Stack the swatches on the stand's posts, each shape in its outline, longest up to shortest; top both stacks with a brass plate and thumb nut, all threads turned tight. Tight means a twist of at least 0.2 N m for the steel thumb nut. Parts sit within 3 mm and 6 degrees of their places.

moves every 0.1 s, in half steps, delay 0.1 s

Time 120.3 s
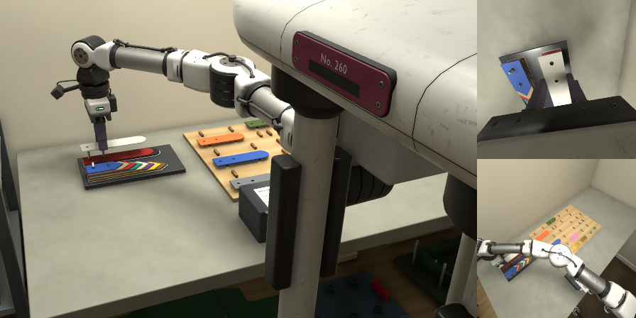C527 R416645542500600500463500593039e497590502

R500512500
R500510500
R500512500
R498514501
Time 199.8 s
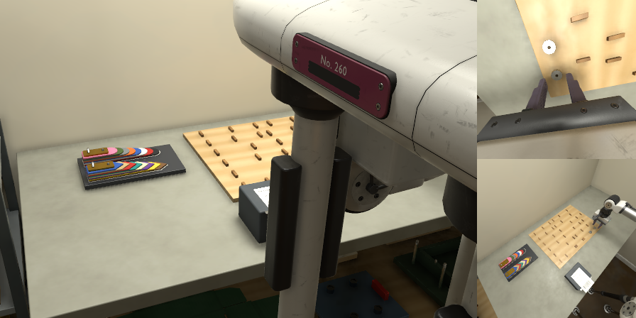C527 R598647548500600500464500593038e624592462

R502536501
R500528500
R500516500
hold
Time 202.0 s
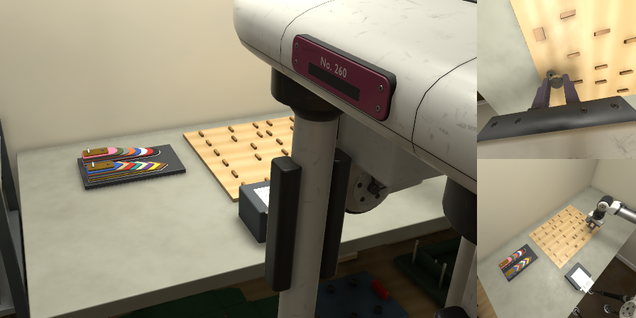C527 R576640545500600500464500593025e621587468

R387500481e474496542
R386500483e468496549
R388500483e463494552
R388500483e458496555
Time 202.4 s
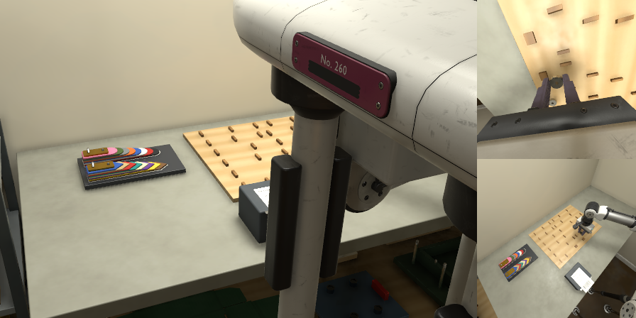C527 R552640541500600500464500593025e614585478

R388500483e451494557
R388500483e446494558
R389500481e440492558
R387500481500500500500e434494558
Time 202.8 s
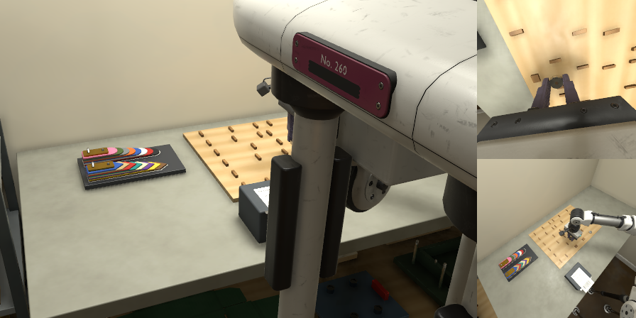C527 R529640538500600500464500593025e603584490

R386500483e428492557
R388500483e422496555
R388500483e417494551
R388500483
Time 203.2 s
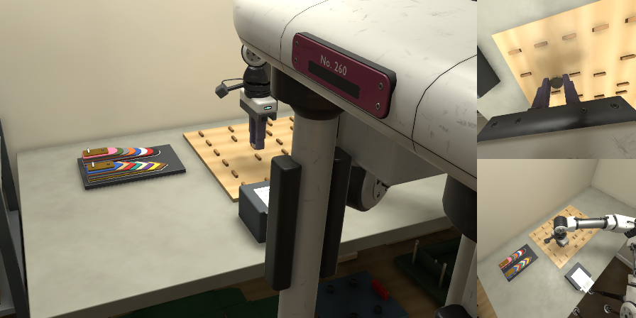C527 R506640534500600500464500593025e587583501

R388500483
R388500483e406496538
R388500483
R388498483
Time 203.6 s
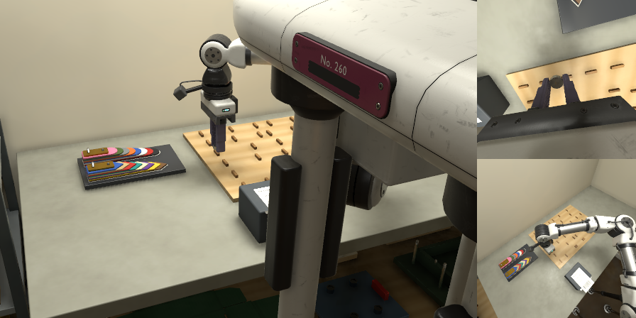C527 R482640530500600500464500593025e567582510

R388500483e396502523
R386500483e392496515
R386500483e392500509
R389500481e391504503
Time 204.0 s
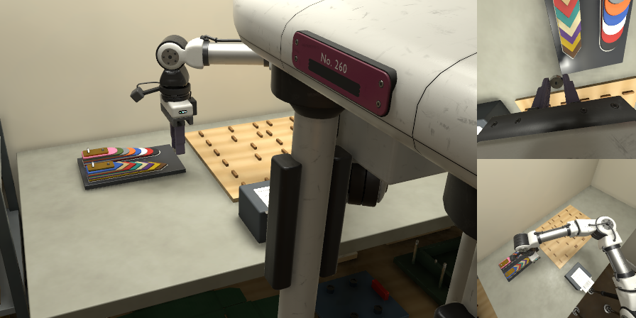C527 R459640527500600499464501593025e545582513

R388500483e389504496
R388500483502500501500e391504488
R388500483e389506481
R394500485e397506475
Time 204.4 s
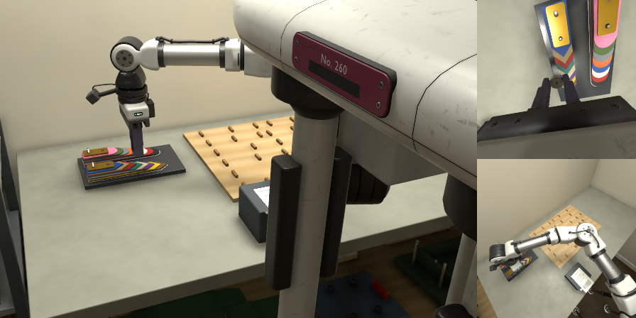C527 R436640523501600500464501593025e522584511

R408502487
R428504490
R452508493
R472508496
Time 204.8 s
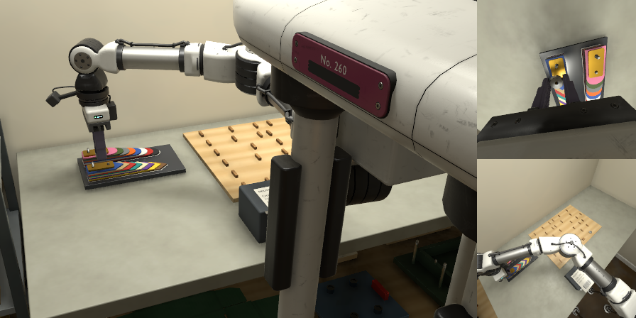C527 R418641520500600500464500593025e506586506

R488506499
hold
hold
hold
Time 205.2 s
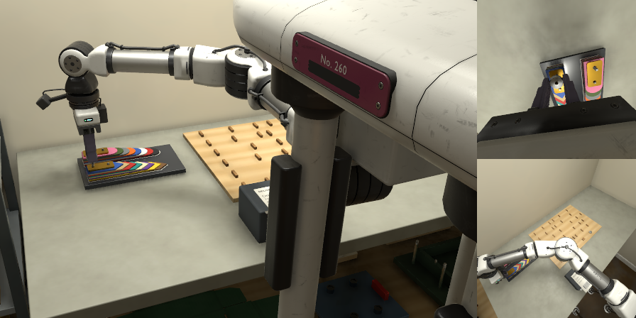C527 R415642520500600500464500593025e505586505

R500502500
R500506500
R500510500
R500510500
R500510500
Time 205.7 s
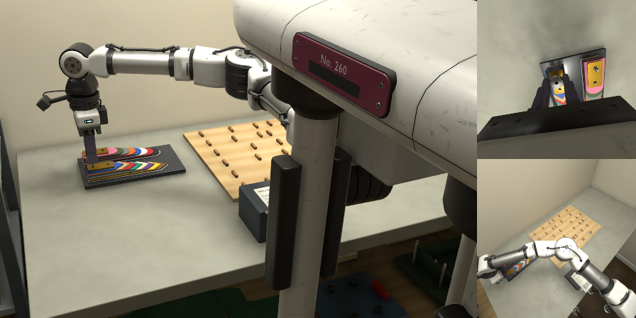C527 R415643520500600500464500593025e505587505

R500510500
R500508500
hold
hold
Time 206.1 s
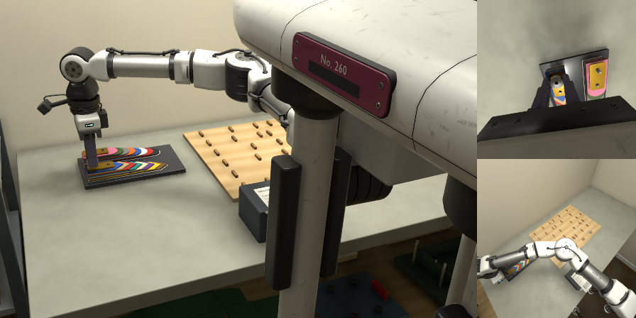C527 R415645520500600500464500593025e505588505

R499500502500504500500
R499502502500528500500
R499504502500554500500
R499504502500578500500
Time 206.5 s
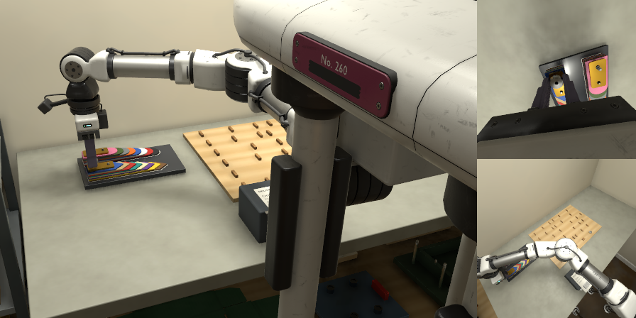C527 R415645520500600500482500598025e505588505

R499504502502592499500
R499504502502598499500
R499504502500598500500
R500504500500598500500
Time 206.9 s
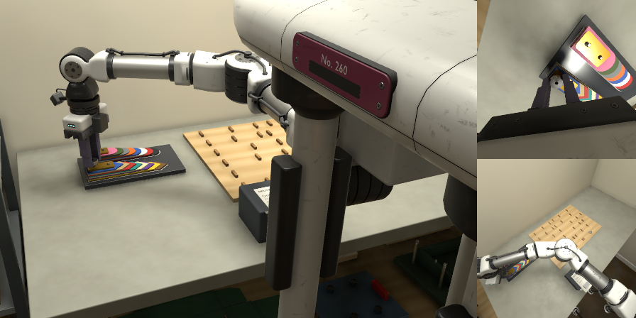C527 R415645520500600500547500588025e504589505

R500504500502598501500
R500504500502598501500
R500504500500598500500
R498504499501598498500
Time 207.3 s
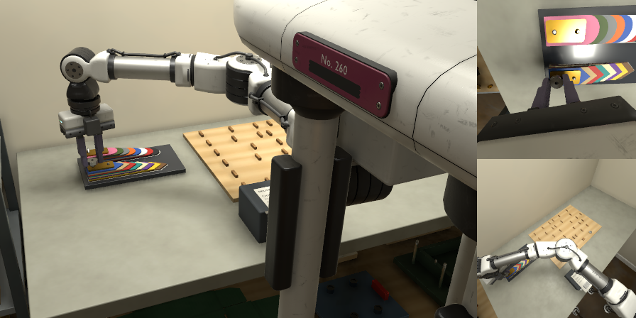C527 R415645520500600500592500538025e505590506

R498502499501598498500
R498504499500598500500
R498504499500598500500
R498504499502598501500
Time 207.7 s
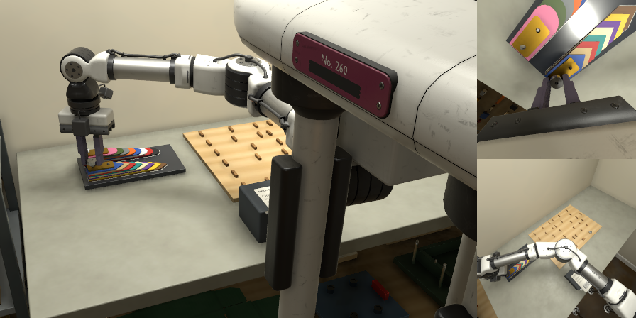C527 R416645520500600500595500470025e504592506

R498502499502598501500
R498502499500598500500
R498504499500592500500
R496504499502580501500
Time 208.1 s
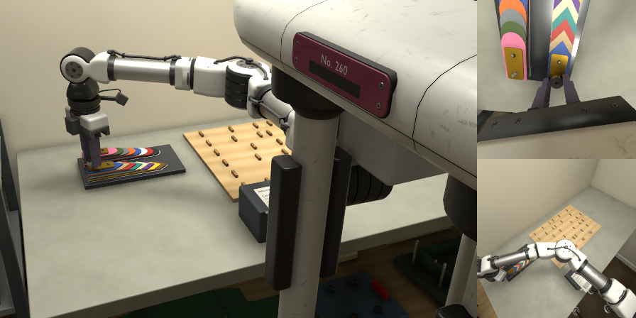C527 R416645520500600500555500417025e504593506

R496504501502556501500
R496504501500526500500
hold
hold
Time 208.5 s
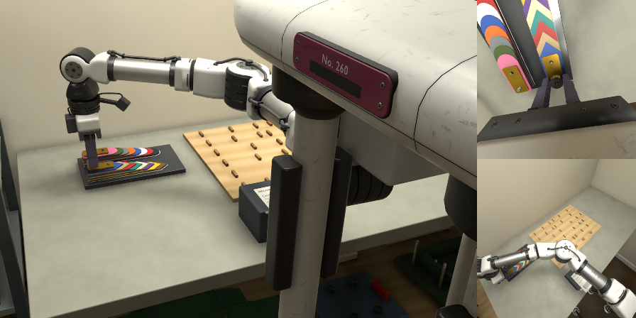C527 R416645520501600500533500406025e504593506

R500502500500500500500
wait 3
R498502499500500500510
R498502499500500500509
hold
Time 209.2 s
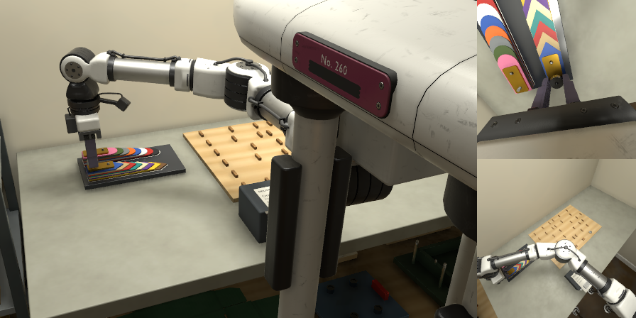C527 R416645520501600500533500406029e504593506

hold
hold
R499500502
R498500501499496502500
R496502499499474502500
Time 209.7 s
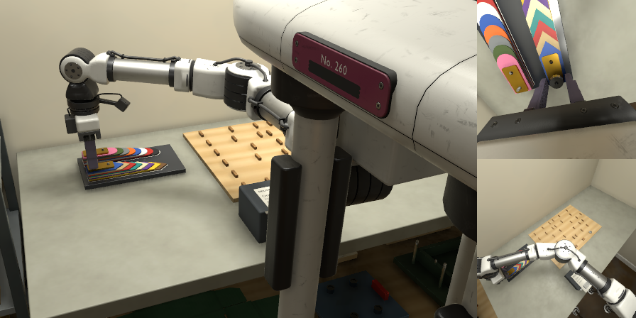C527 R415646520501600500533500406034e504594506

R498500499500444500500
R500500500500416500500e498496499
R500500500500396500500
R500500500500388500500
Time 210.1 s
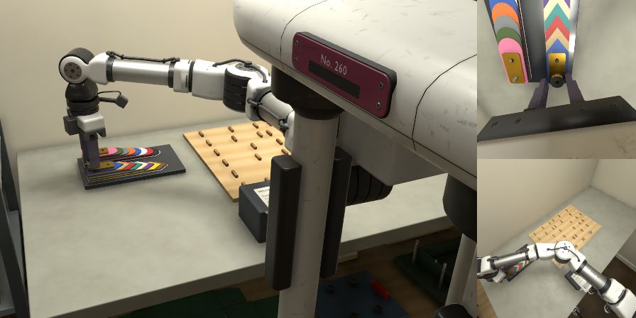C527 R415646520500600500571500429034e504594506

R500500500500386500500e500502500
R500500500498386499500
R500500500498384499500e498500499
R500500500498384499500
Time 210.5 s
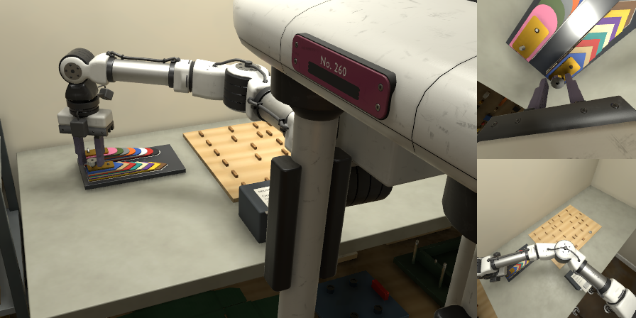C527 R415646520500600500600500503034e504594505

R500500500499386502500e499496502
R500502500499386502500
R500500500500386500500
R500500500500384500500e498496499
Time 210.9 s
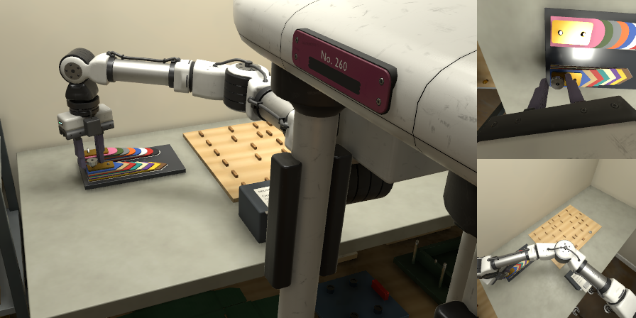C527 R415646520500600500566500576034e504595506

R500498500500384500500
R502498501500386500500
R500500500498386499500e496498499
R500502500498386499500
